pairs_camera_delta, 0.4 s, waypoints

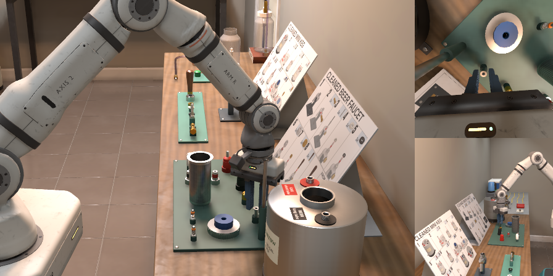R 111 154 1397, 0 92 40, -86 -20 46, 20. Camera 1556, 1 -91 -40

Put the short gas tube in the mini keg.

position x=+0 y=-3 z=-1 grip=-11
